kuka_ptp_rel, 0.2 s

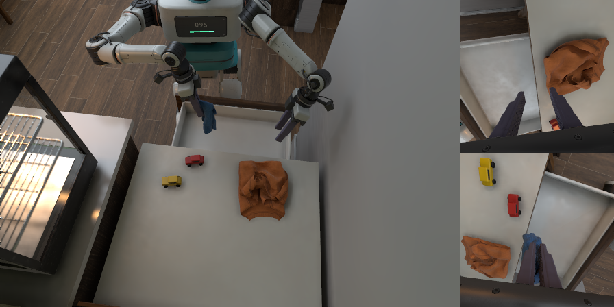R joints 101 22 -79 91 -82 88 -20, 483 -6 911, 13 25 -96, -99 0 -14, 8. L joints 126 -13 130 75 67 84 -145, 562 288 881, 12 -35 -93, 98 -11 17, 50. Torso joints 195. Base. Camera 1189 69 1829, -49 3 -87, 3 100 1

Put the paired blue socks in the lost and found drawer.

R: PTP_REL {A1 -0.82, A2 1.57, A3 -0.85, A4 4.73, A5 -1.29, A6 -0.99, A7 4.33}
R: GRIP(4.7)
